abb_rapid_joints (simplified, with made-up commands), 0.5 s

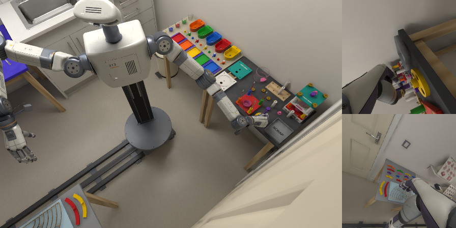R joints 41 123 -41 119 109 -46 8, 390 -488 405, 0 0 -100, 100 0 0, 96, tips 15 -12 123, 21 106 124, 4 106 125, -13 107 122, -28 104 102. L joints 25 38 -14 48 -35 -69 24, 464 733 68, -58 72 -38, -78 -62 0, 0, tips 16 -35 124, 17 -55 126, 7 -45 62, -10 -43 55, -22 -42 51. Torso joints 790. Base. Camera 891 60 1276, -46 9 -88, 30 95 -6
T_ROB_R: MoveAbsJ [41.3,122.8,-40.6,119.3,108.8,-46.3,8.2], v10, fine, tool0;
T_ROB_R: g_MoveTo 96.0;
T_ROB_R: Set_thumb [14.9,-12.0,123.1];
T_ROB_R: Set_index [21.1,105.6,124.2];
T_ROB_R: Set_middle [3.9,106.3,125.3];
T_ROB_R: Set_ring [-12.6,106.7,121.6];
T_ROB_R: Set_little [-28.1,104.4,102.2];
T_ROB_L: MoveAbsJ [25.3,38.1,-13.6,47.9,-35.0,-69.4,24.1], v10, fine, tool0;
T_ROB_L: g_MoveTo 0.2;
T_ROB_L: Set_thumb [16.3,-34.6,123.9];
T_ROB_L: Set_index [17.1,-54.7,125.6];
T_ROB_L: Set_middle [6.6,-44.8,62.4];
T_ROB_L: Set_ring [-10.5,-43.2,55.4];
T_ROB_L: Set_little [-22.2,-42.1,51.0];
Set_torso [790.0];
Set_base [0.0,0.0,0.0];

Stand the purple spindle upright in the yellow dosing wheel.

T_ROB_L: MoveAbsJ [27.0,37.1,-14.2,44.1,-35.5,-68.1,24.5], v40, fine, tool0;
T_ROB_L: g_MoveTo 0.0;
T_ROB_L: Set_thumb [17.1,-44.5,120.9];
T_ROB_L: Set_index [17.7,-44.4,122.1];
T_ROB_L: Set_middle [6.6,-44.8,63.2];
T_ROB_L: Set_ring [-10.2,-42.7,55.5];
T_ROB_L: Set_little [-21.7,-42.1,50.9];
